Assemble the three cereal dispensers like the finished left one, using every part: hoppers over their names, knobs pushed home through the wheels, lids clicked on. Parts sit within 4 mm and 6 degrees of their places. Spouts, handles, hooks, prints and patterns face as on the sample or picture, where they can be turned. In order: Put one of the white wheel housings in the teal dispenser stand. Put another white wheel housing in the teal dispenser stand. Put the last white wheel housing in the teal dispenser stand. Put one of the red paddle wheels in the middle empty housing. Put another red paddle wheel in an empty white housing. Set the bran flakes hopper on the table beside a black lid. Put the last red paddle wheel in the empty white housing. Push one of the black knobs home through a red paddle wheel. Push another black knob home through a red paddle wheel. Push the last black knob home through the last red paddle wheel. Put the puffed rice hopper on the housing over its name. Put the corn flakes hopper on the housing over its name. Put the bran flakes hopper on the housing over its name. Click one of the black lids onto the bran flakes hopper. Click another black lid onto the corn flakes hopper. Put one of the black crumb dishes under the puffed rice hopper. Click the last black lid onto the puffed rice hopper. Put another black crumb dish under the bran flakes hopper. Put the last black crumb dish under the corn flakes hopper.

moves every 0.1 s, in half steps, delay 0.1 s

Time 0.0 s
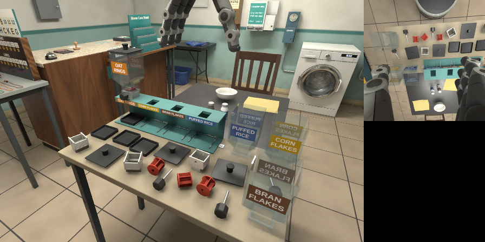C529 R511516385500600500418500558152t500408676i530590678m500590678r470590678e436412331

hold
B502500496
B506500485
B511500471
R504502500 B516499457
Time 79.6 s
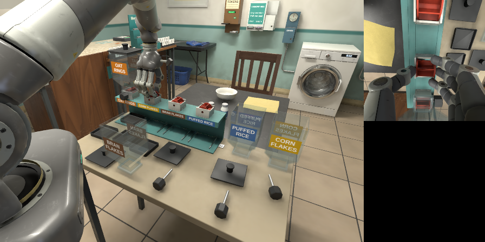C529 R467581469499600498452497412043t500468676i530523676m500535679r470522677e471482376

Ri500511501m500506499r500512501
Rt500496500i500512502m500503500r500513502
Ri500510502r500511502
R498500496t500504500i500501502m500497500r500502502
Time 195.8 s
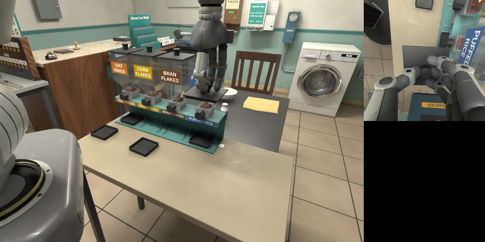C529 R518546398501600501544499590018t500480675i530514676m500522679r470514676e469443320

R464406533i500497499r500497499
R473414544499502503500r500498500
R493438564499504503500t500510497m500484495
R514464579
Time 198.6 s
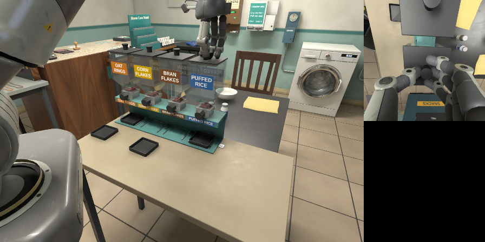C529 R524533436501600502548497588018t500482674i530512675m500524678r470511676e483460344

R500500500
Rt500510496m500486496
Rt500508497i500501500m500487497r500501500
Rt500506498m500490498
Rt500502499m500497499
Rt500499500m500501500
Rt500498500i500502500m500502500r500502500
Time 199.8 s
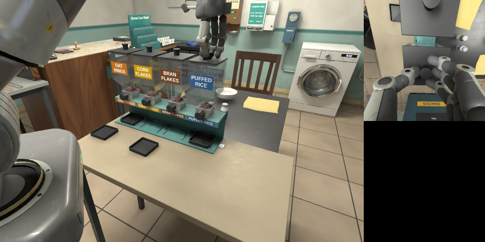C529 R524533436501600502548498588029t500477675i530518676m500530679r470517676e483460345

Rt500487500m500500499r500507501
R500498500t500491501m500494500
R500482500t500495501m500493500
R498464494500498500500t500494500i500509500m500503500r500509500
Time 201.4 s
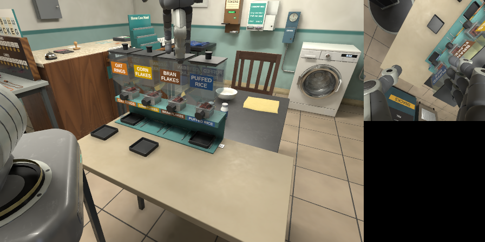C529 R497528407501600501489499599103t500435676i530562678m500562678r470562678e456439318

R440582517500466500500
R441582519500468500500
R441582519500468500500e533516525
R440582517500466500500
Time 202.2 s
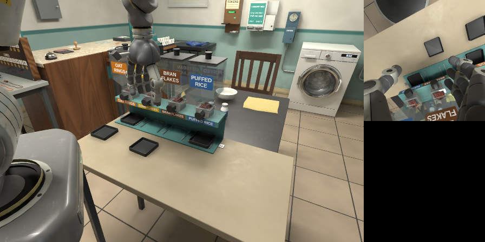C529 R470565415500600500441500581104t500435676i530562678m500563678r470562678e467445330

R461588510502472499500
R467588510503474501500
R479588507501476502500
R486586504500478500500
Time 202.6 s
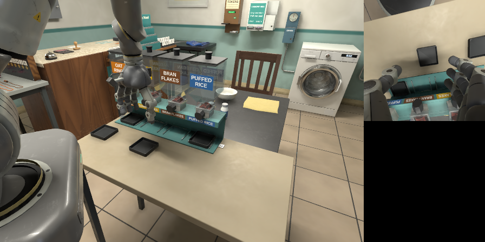C529 R461585418500600500425500566104t500435676i530562678m500563678r470562678e474453342

R492586501502482499500
R497582499502484499500
R500566500502486499500
R501546502502490499500
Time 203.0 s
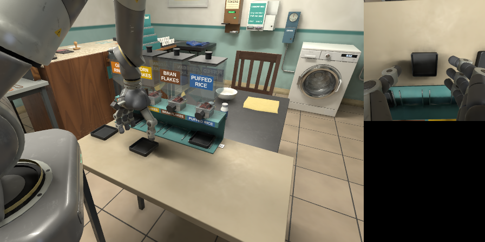C529 R459604418500600500416500554104t500435676i530562678m500563678r470562678e478463354

R500522500
R501506497
hold
hold
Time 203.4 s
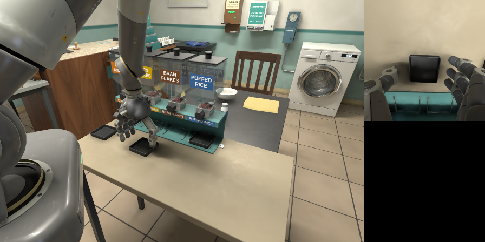C529 R459611418500600500414500550104t500435676i530562678m500563678r470562678e479466357

R500512500
R500526500
R500534500
R500536500
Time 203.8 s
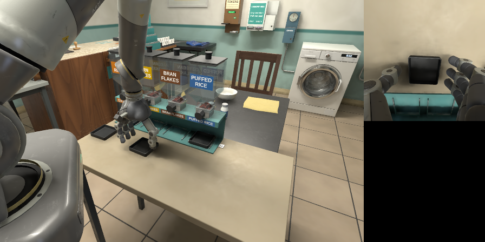C529 R459614418500600500414500550104t500435676i530562678m500563678r470562678e479468359

R500534500
R499528498
R499514498
R500504500500500500500
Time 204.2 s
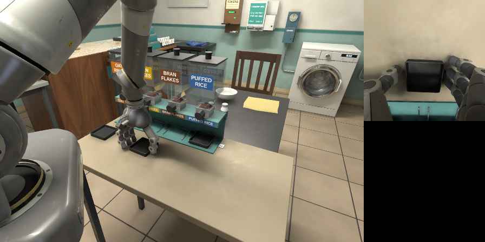C529 R459621418500600500414500550104t500435676i530562678m500563678r470562678e480472363

R500500500
Rt500507500i500496500m500496500r500495500
Rt500508500i500489500m500488500r500489500
Rt500506500r500489500
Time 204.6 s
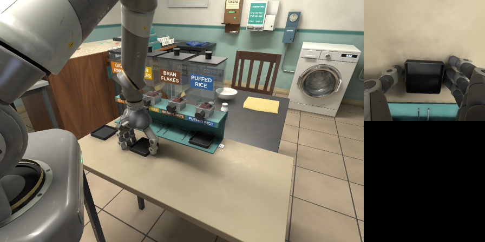C529 R459622418500600500414500550102t500436676i530562678m500562678r470562678e480473364

Rt500506500i500495500m500495500r500495500
Rt500499500
Rt500511500i500494500m500494500r500494500
Rt500524498i500488499m500487499r500487499
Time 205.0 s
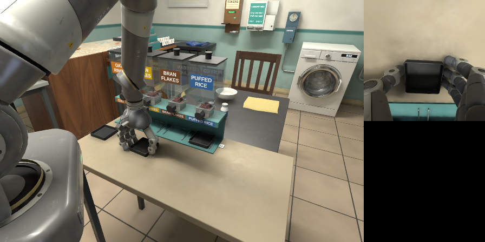C529 R459622418500600500414500550088t500442676i530553678m500553678r470553678e480473363

Rt500531496i500485499m500484499r500484499
Rt500524497i500490499m500486499r500486499
Ri500488499m500483498r500483498
Rt500518498i500491499m500486499r500486499
Rt500514499i500493499m500488499r500488499
Rt500512500i500495500m500490500r500490500
R500496500t500510500i500497500m500491500r500491500
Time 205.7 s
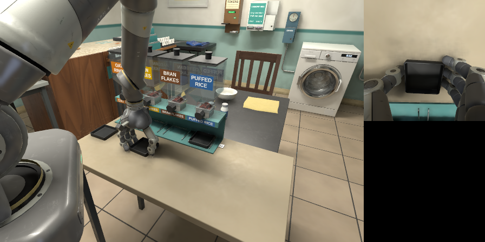C529 R459622418500600500414500550084t500444676i530548678m500552678r470552678e480473364

R500480500t500509500r500492500
R507464501t500510500
R533462510504498498500t500512499
R561472521507498497500t500513499i500496500r500491499
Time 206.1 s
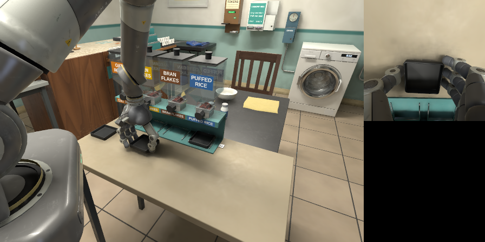C529 R460616419500600501413500550085t500443676i530548678m500552678r470551678e480470361

R581490531507498497500m500491499e535508481
R583506532507498497500e537522490
R565518524505498496500t500512499e526522500
R539520514505498496500i500497500r500492500e513518505
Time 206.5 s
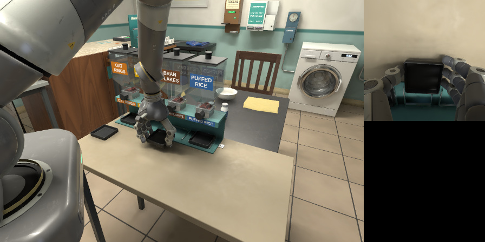C529 R477615425503600506413500549085t500443676i530548678m500551678r470551678e486471357

R518512507t500511500m500492500e504508505
hold
hold
hold
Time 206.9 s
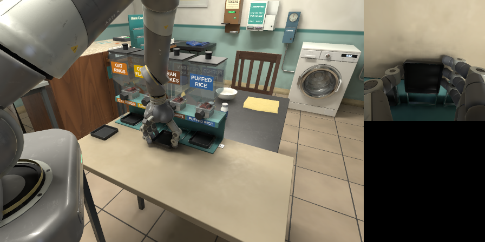C529 R481618426504600507412500548085t500443676i530548678m500551678r470551678e488474357

hold
R502506504500498500500t500513499m500492499
R504512509500496500500
R507514510
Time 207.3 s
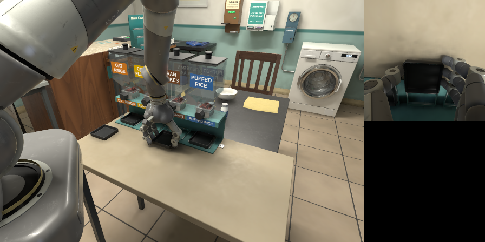C529 R481619427504600507412500547085t500443676i530548678m500551678r470551678e488474358

R506514508
Rt500511500
hold
hold
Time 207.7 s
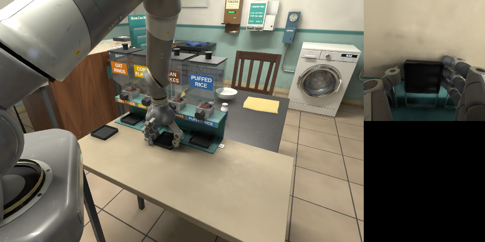C529 R482621428504600507412500547085t500443676i530548678m500551678r470551678e489477359

R500500500t500508500i500498500m500494500r500494500
Rt500503500i500499500m500498500r500498500
Rt500499500i500501500m500501500r500501500
Rt500498500i500502500m500502500r500502500
Rt500497500i500504500m500504500r500504500
Rt500496500i500505500m500505500r500505500
Rt500494500i500513500m500506500r500507500
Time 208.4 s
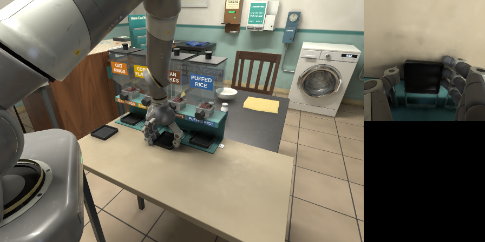C529 R482621428504600507412500547090t500441676i530549678m500554678r470553678e489477359

Rt500498500i500513500m500505500
Ri500512500
Ri500505500
R500498500t500498500m500503500r500503500
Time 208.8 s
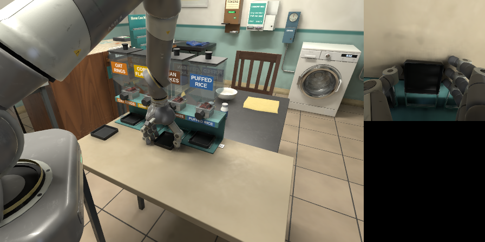C529 R482621428504600507412500547099t500437676i530562678m500559678r470559679e489477360

R500482500i500499500
R499466498500502500500
R494464487499520503500
R488474477500542504500i500499500
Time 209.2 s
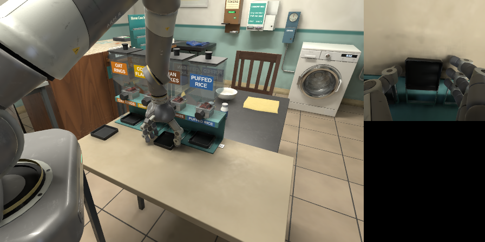C529 R482617428504600508412500547102t500436676i530564678m500562678r470562679e488474358

R486486473500556504500
R485496470498562505500
R484502468498562505500
R484502468498562505500
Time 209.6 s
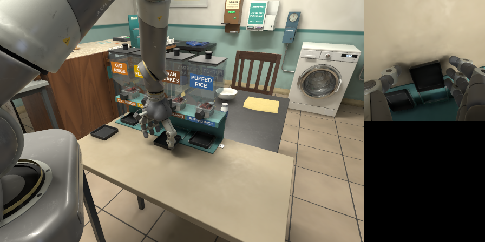C529 R479614422503600506437498578103t500435676i530563678m500562678r470562679e484469356

R484500468498564505500
R484500468498564505500
R484500468497564503500
R485500470497564503500
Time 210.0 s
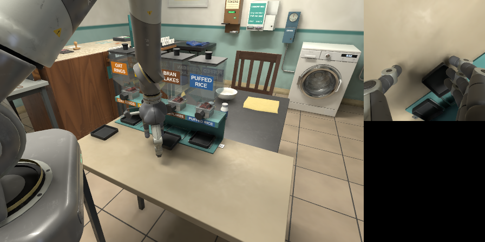C529 R475614415502600503482497598103t500435676i530563678m500562678r470562679e479465355

R484502468497564503500
R484504468497562503500
R486514473498552501500
R492524482498540501500
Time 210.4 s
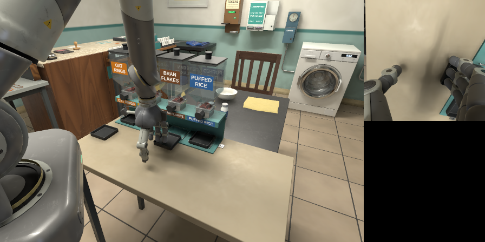C529 R471614408500600501531499595103t500435676i530563678m500562678r470562679e473461356

R500528500498522501500
R509526516
R515514530
R518504538
